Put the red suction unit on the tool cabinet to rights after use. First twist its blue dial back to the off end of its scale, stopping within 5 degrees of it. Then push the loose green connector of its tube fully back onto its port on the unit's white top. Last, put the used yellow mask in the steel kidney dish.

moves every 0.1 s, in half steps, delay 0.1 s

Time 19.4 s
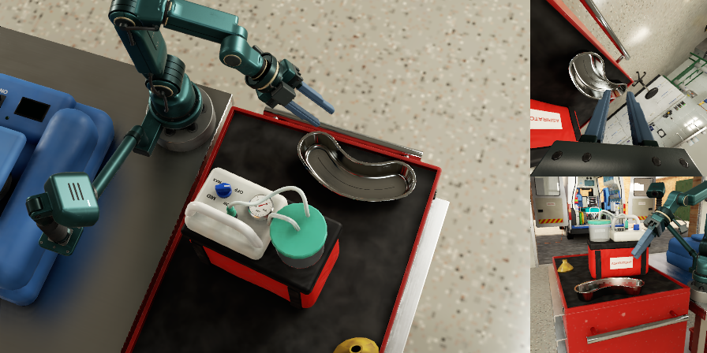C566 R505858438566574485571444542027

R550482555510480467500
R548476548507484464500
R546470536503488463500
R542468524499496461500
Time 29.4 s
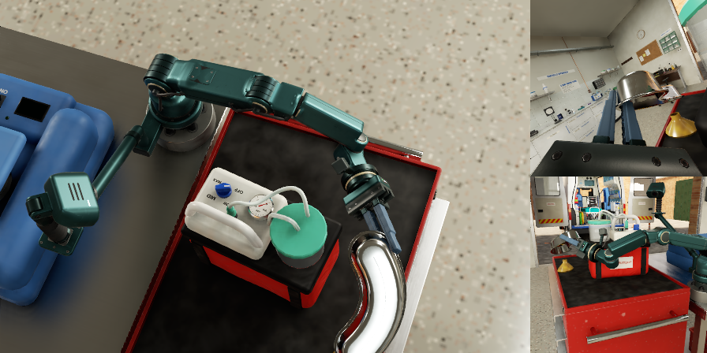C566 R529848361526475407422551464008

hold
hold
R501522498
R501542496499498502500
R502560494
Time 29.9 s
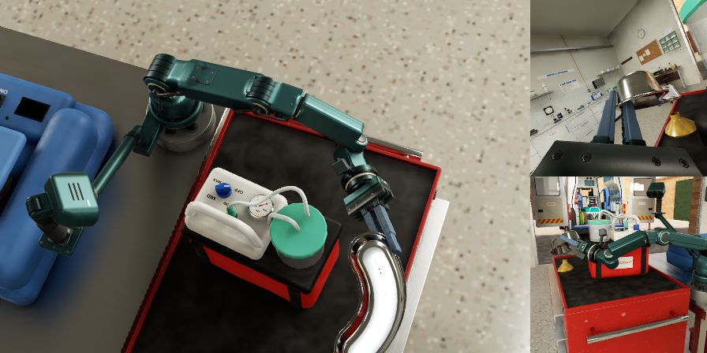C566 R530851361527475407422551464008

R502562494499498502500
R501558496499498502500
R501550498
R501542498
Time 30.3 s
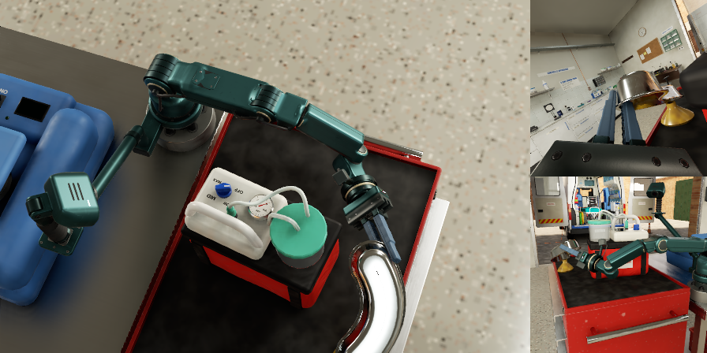C566 R530860360528475407422550463008

R500538500
R500526500
hold
hold
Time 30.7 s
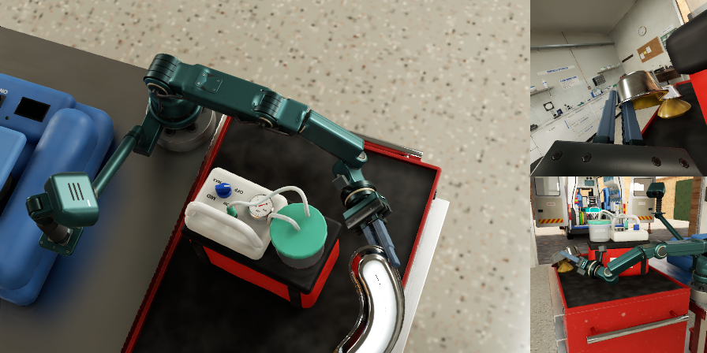C566 R530865360528475407422550463008

hold
hold
R501496509501502498500
R503492520502502494500
R505486532503504492500
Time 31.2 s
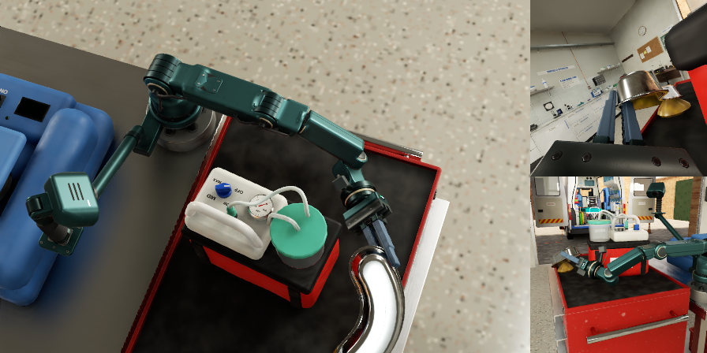C566 R530865361528475407422550463008

R508486541503504491500
R510486553503504491500
R514490561503502492500
R517494570500502494500
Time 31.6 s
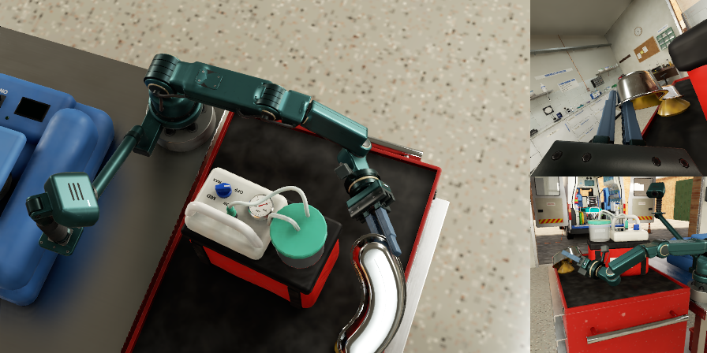C566 R531863368524477406424555467008

R518496577500502496500
R521498582500502496500
R519498586500500496500
R519496588498500495500
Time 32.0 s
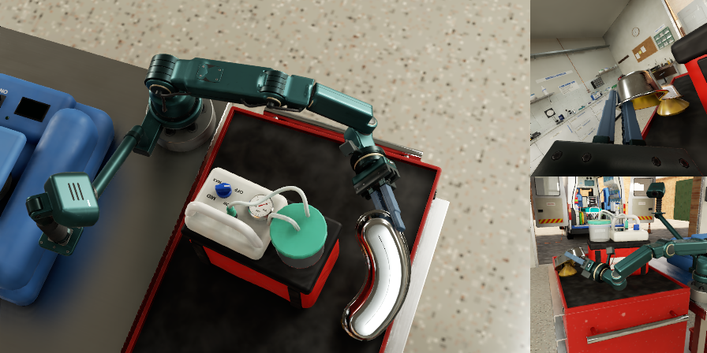C566 R534862380522476405425558468008

R519496588498498495500
R516496589498496495500
R516496589498496495500
R514496588500494496500
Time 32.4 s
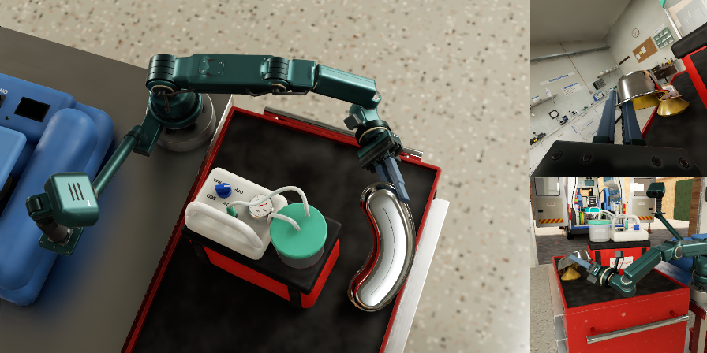C566 R537862394523475406427559467008

R514498588500494496500
R512498583500492496500
R510498578498494495500
R509498569498494495500
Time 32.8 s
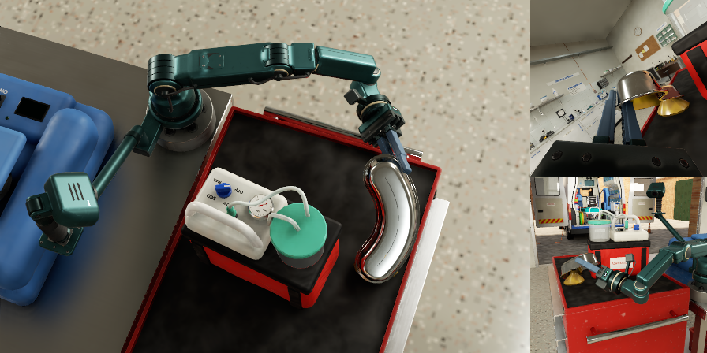C566 R539862408525475407430561464008

R506498560498494495500
R504498548
R503498539499496497500
hold
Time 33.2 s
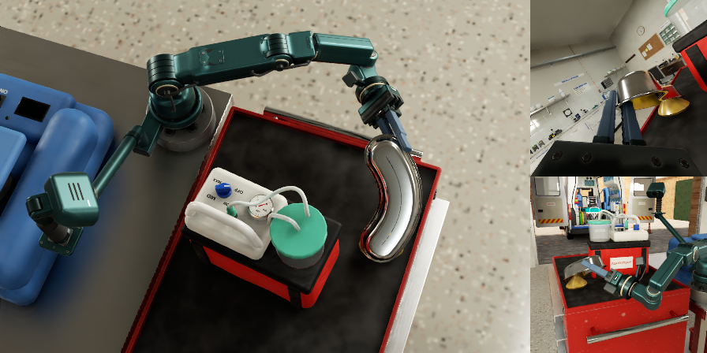C566 R540861416527474407432563462008

hold
R500500504
hold
hold
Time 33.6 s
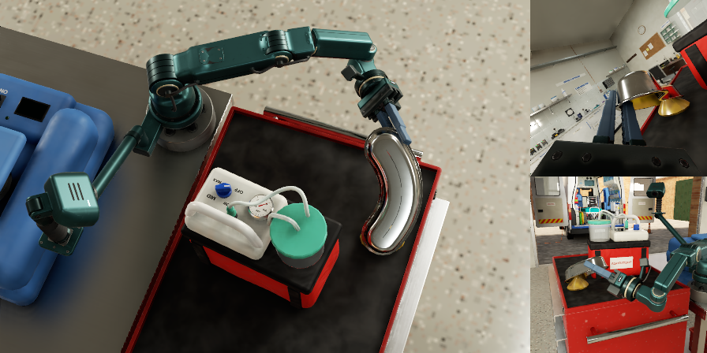C566 R540861419528473408433563462008

hold
R498474499
R501446498499498502500
R518414502502492511500
R539398510503482527500
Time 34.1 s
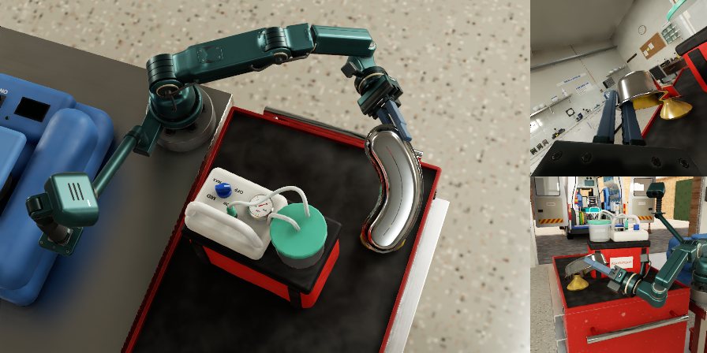C566 R540855419529474408432562461008

R562408523500470553500
R574432536492462578500
R571468543482458594500
R559496547473458601500
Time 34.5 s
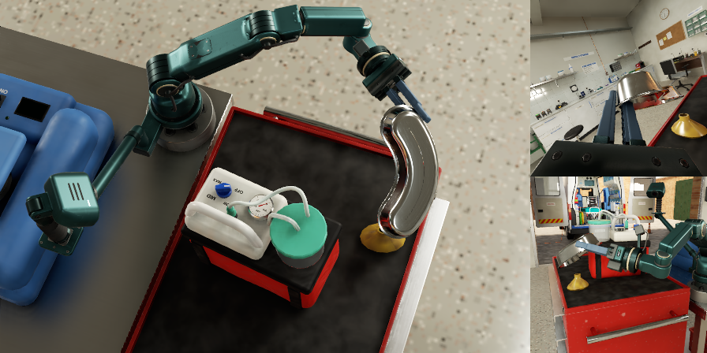C566 R551843424552488415423536448008

R543520546464458602500
R526532546458460602500
R508538541453462600500
R494540538449462598500
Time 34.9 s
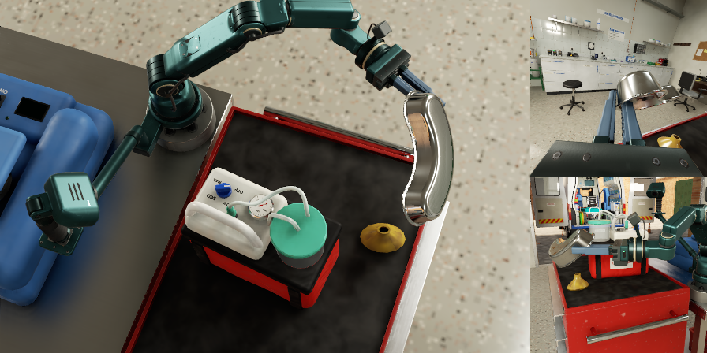C566 R556847431571506430432481429008

R481540535443460596500
R467538531439460595500
R452534525436460592500
R441532516435460589500
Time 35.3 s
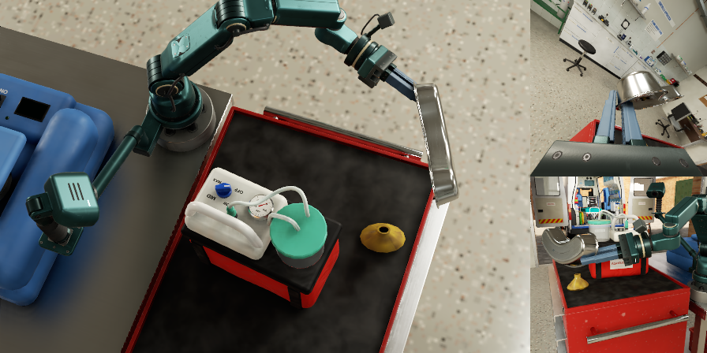C566 R553852436577523440465437430008

R429530508433460588500
R415528499431460588500
R402528487431460588500
R387530477431462590500
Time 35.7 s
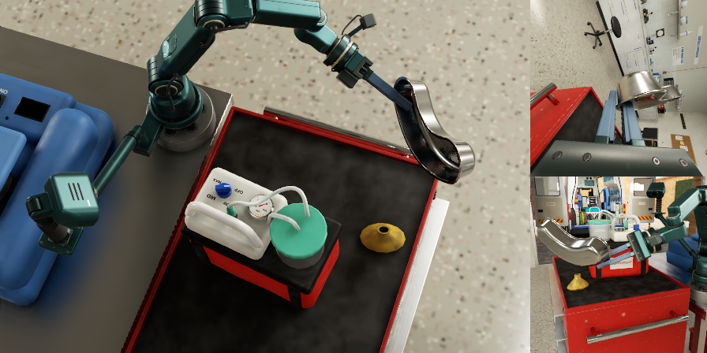C566 R542857437575539446515411456008

R372532466434464591500
R360536459436466592500
R350538455443468592500
R346540456448470588500
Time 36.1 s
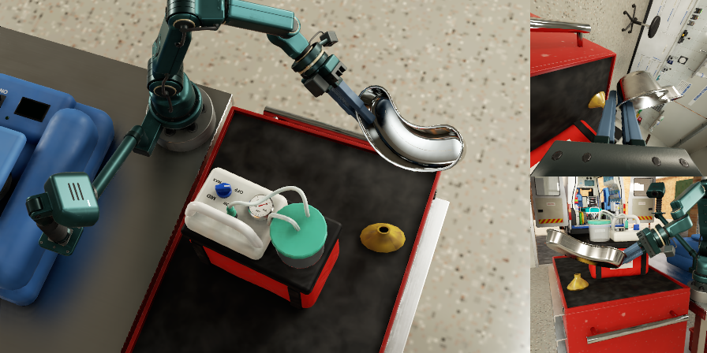C566 R519863431561555443567425500008

R352538462457472582500
R366538470465476572500
R404546482477484551500
R442558489
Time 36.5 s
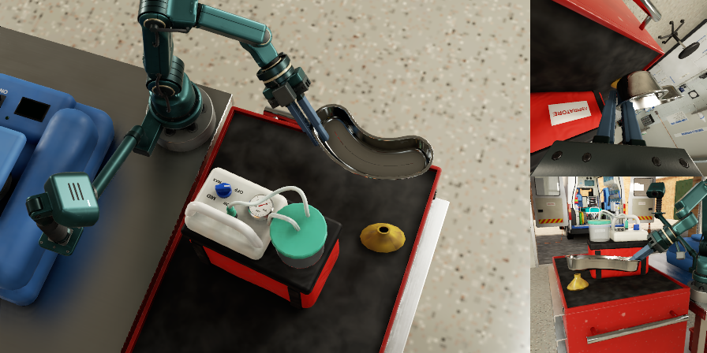C566 R498869426546564438588459523008

R472570494
R485576499
R491570501
R493560502
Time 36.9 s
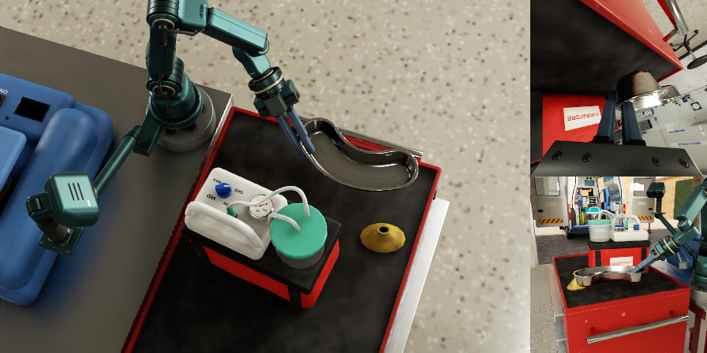C566 R494881425543565437590465525008

R497548501
R500538500
R500532500
R500528500499500497500
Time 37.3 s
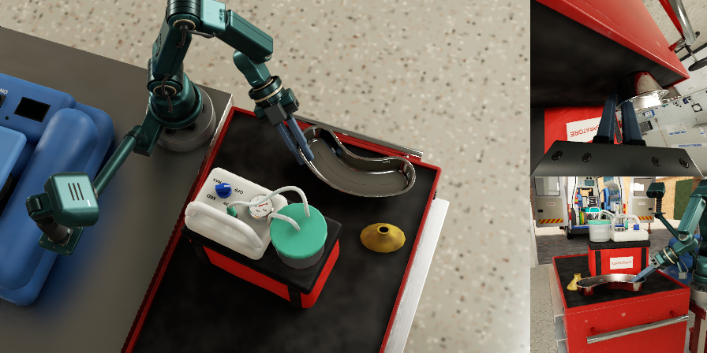C566 R494888425543565437590465525008

R500520500
R500512500501500498518
hold
hold
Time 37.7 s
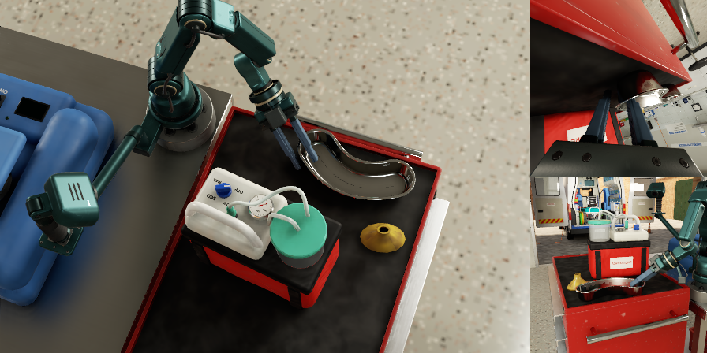C566 R494890425543565437590464525026

hold
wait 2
R491484512
R483466523
R481446527
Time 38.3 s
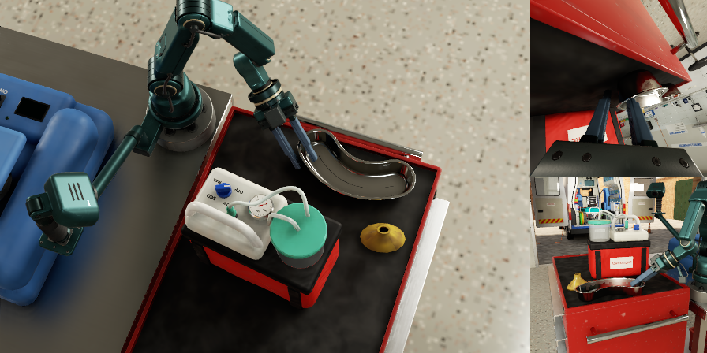C566 R493889427543565437590464525026

R487430523500498500500
R513418517502492494500
R544410514503484486500
R579408510504474478500
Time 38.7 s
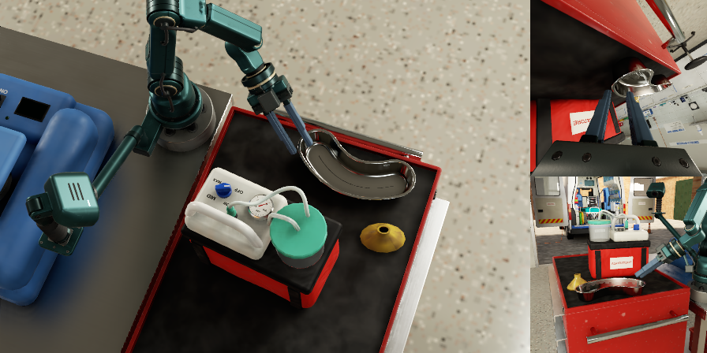C566 R492879430546565439589462527026

R605410509503468469540
R619412508501464464540
R625412508497462461539
R624412510498462459500
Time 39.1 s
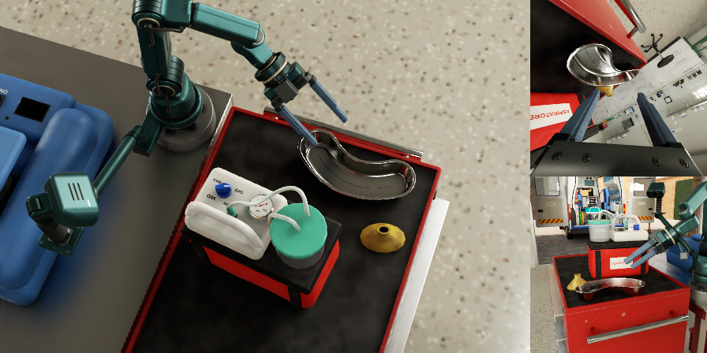C566 R511863431568555451574447542080

R620416510496464460500
R604426508496470464500
R582440509496476471500
R553462507
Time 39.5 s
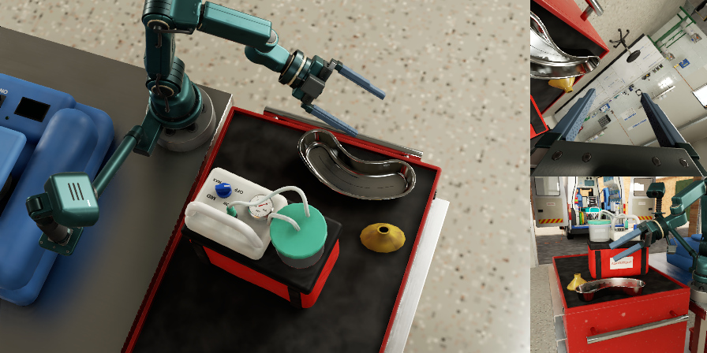C566 R526852432583540461556436553080

R530478507500492489500
R512490502
hold
hold
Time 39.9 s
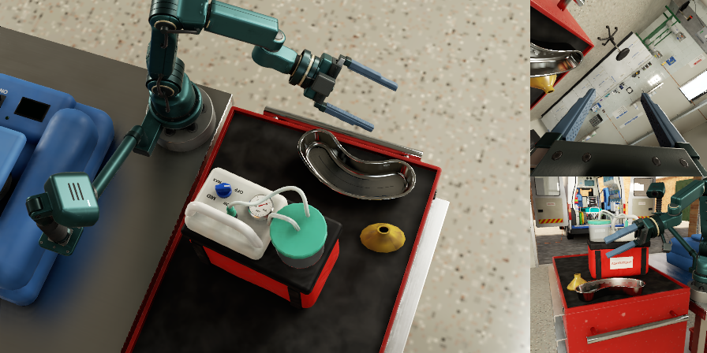C566 R531848433587535465549433555080

hold
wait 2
R504500501
R510498502498496499500
R522498504498490499500
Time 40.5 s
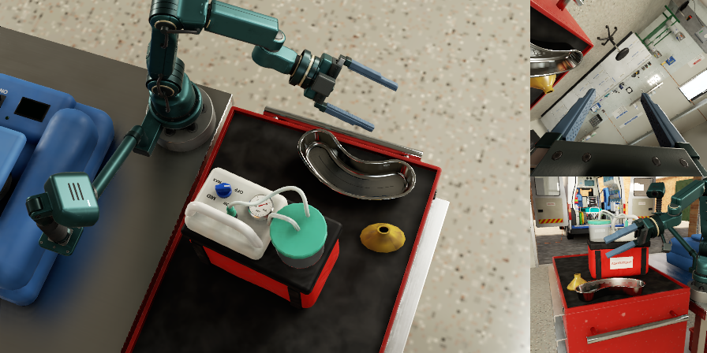C566 R531848433587535465549433556080

R532496505497484501500
R542498507497478503500
R548504507497474508500
R550512503496470511500
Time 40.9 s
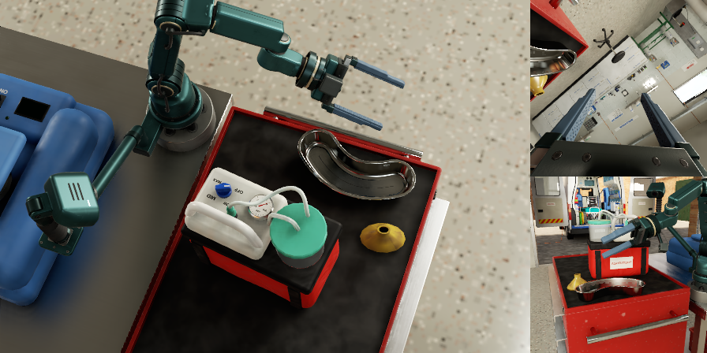C566 R537848434590535473544434561080

R548524498496470518500
R539538487493470525500
R529552474492474533500
R514566456491480541500
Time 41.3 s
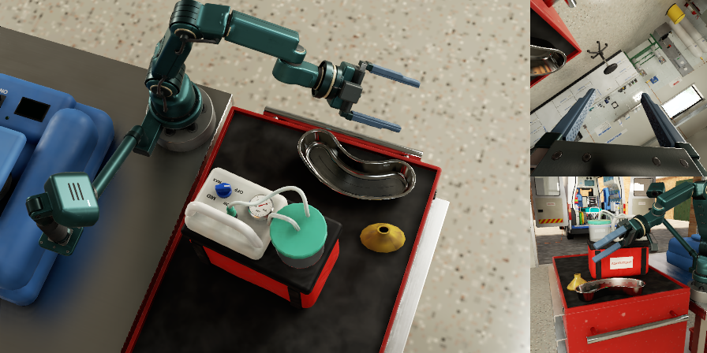C566 R544852434589543487539440569080

R496576435488486549500
R478582415486494555500
R462582396484504556500
R449576385481512557500
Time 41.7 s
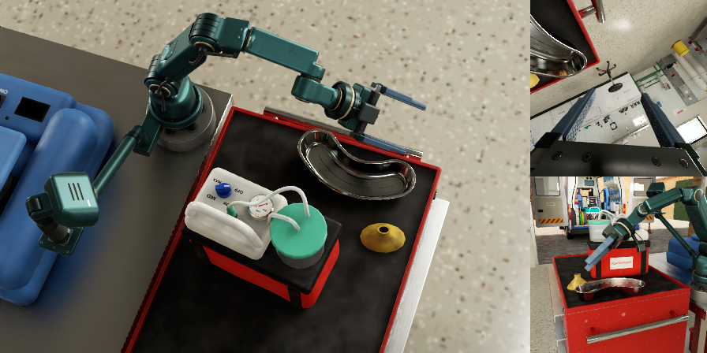C566 R544864424576564491547455576080

R438566379480518554500
R431554381479524550500
R429542386479526546500
R431530398479526539500
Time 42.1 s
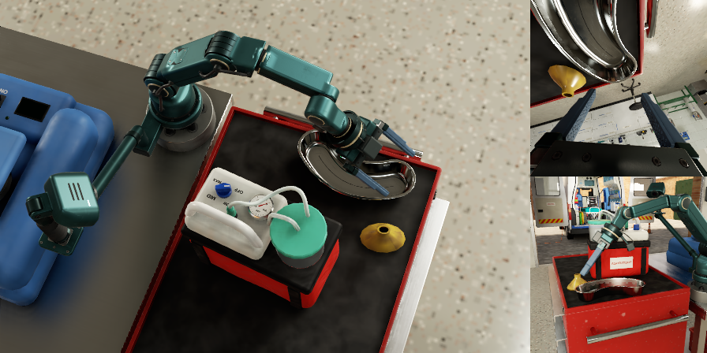C566 R536873408556580479562476575080

R441518417482524532500
R453510436487518523500
R470506459491512514500
hold
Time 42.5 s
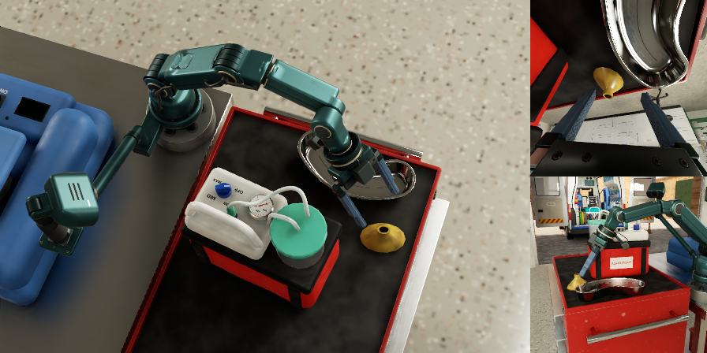C566 R525877392535587464574497567080

R493502491497504503500
hold
hold
hold
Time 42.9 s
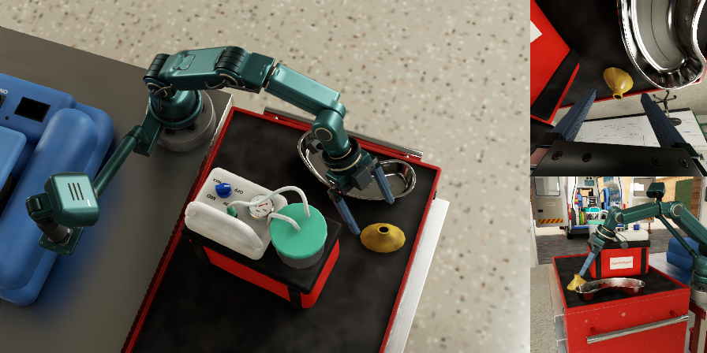C566 R524878391533587462576500565080

R503502499
R507518494
R512538485
R516552480
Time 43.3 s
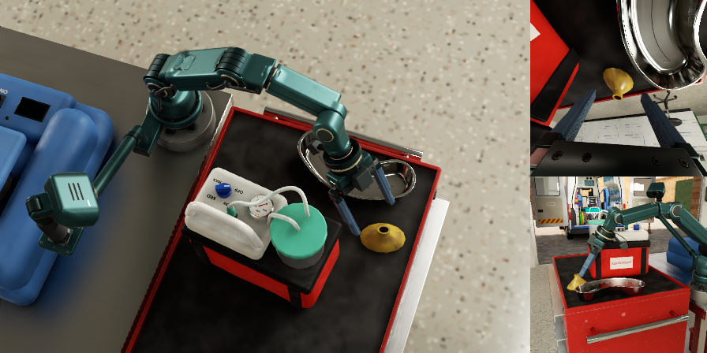C566 R524879390532587462576500565080

R519558477
R518554479
R518548481
R515544482
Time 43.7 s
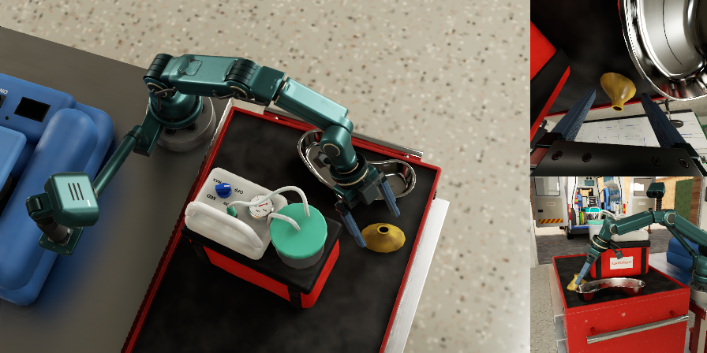C566 R527888387532587462576500565080

R514538484
R511526487
hold
R501506496
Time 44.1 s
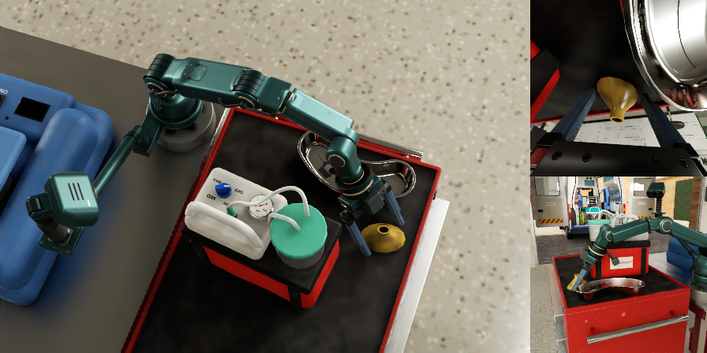C566 R529893384532587462576500565080

hold
hold
R500500500500500500497
hold
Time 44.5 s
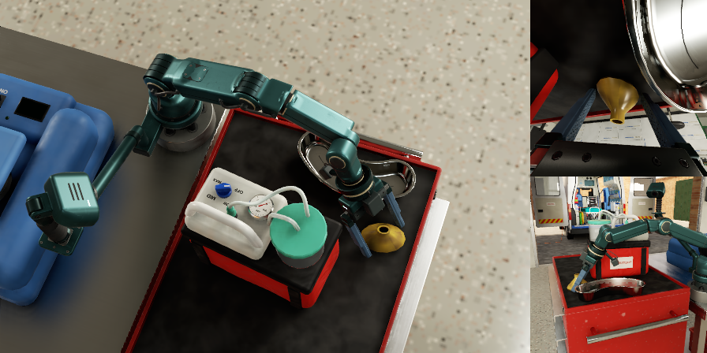C566 R529894384533587462576500565079

R500500500500500500497
hold
R500500500500500500497
hold
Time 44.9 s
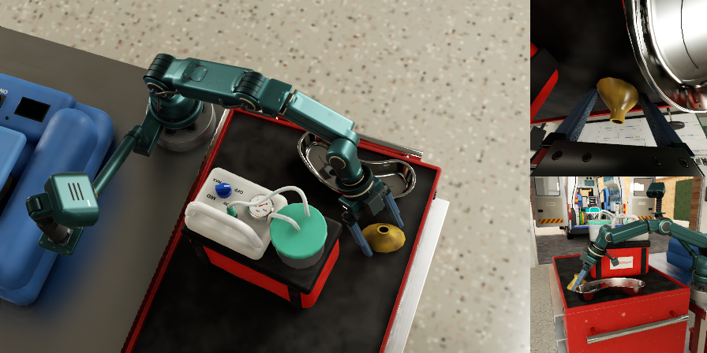C566 R529894384533587462576500565071

R500500500500500500497
hold
R500500500500500500497
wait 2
R500476500
R500450500
R499426504501502498500
R497418509503506497500
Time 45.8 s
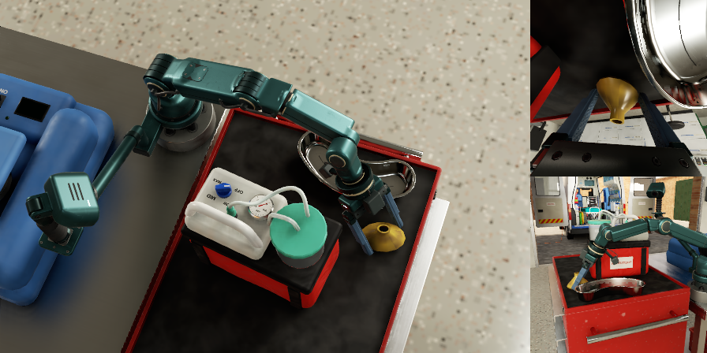C566 R529889384533587462576500565071

R486420531515518495500
R474432554527534491500
R461452582540554489500
R452474602547570489500
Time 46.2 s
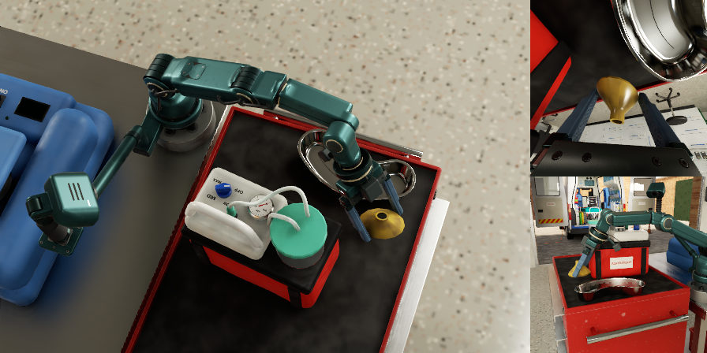C566 R527877389532589466583492556071

R445492614548580492500
R443506615542582496500
R450510601532572499500
R459512581523560500500
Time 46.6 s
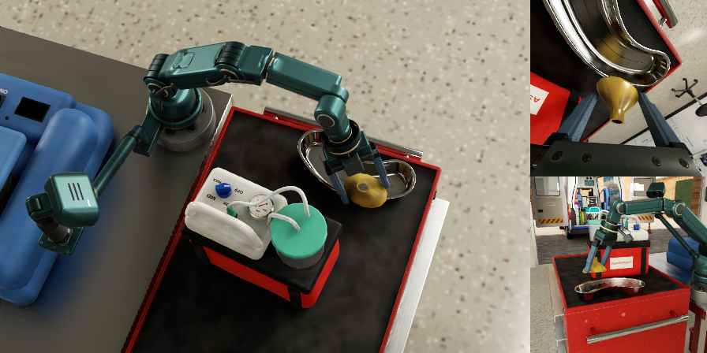C566 R519876406524594477597479514071

R472510552515538501500
R485506529
hold
hold
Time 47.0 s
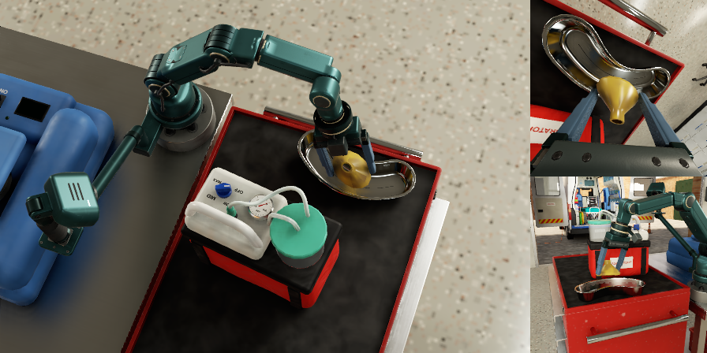C566 R515877414519596479598479492071

hold
hold
R500510500504500512500
R500520500507500522500
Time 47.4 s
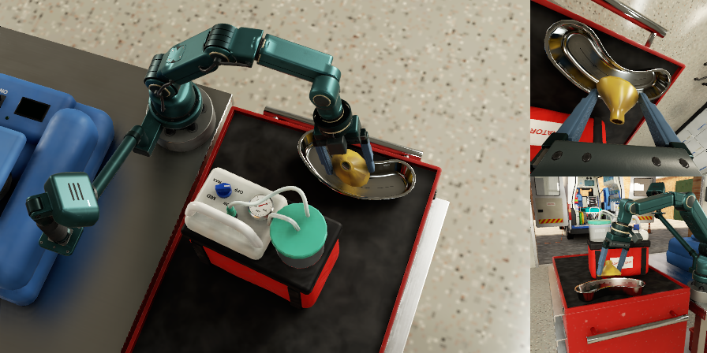C566 R515877415517596480598481491071

R500530500510500531500
R498536499509500529500
R497540501508500524500
R497540501
